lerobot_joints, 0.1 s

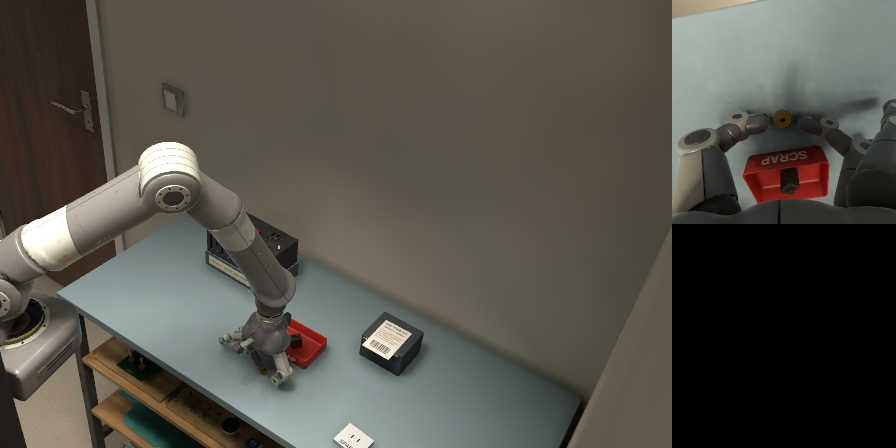R joints 61 50 13 105 -25 33 -111, 403 -389 14, 1 5 -100, 41 91 5, 35, tips 0 -31 158, 30 124 157, 0 28 160, -30 124 157. Torso joints 873. Base. Camera -629 -861 1272, 77 25 -58, 37 -93 9
{"j1.pos": 60.8, "j2.pos": 49.5, "j3.pos": 13.5, "j4.pos": 105.2, "j5.pos": -25.3, "j6.pos": 33.4, "j7.pos": -111.0, "grip.pos": 23, "thumb_x.pos": 0.0, "thumb_y.pos": -30.6, "thumb_z.pos": 158.2, "index_x.pos": 30.3, "index_y.pos": 124.4, "index_z.pos": 156.7, "middle_x.pos": 0.0, "middle_y.pos": 27.5, "middle_z.pos": 160.1, "ring_x.pos": -30.3, "ring_y.pos": 124.2, "ring_z.pos": 157.3, "t1.pos": 873.5, "forward.pos": 0.0, "left.pos": 0.0, "turn_left.pos": 0.0}

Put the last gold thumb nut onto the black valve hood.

{"j1.pos": 60.5, "j2.pos": 50.9, "j3.pos": 13.1, "j4.pos": 104.8, "j5.pos": -25.3, "j6.pos": 32.0, "j7.pos": -110.3, "grip.pos": 23, "thumb_x.pos": 0.0, "thumb_y.pos": -30.9, "thumb_z.pos": 158.1, "index_x.pos": 30.3, "index_y.pos": 124.5, "index_z.pos": 156.6, "middle_x.pos": 0.0, "middle_y.pos": 27.6, "middle_z.pos": 160.2, "ring_x.pos": -30.3, "ring_y.pos": 124.4, "ring_z.pos": 157.1, "t1.pos": 873.5, "forward.pos": 0.0, "left.pos": 0.0, "turn_left.pos": 0.0}
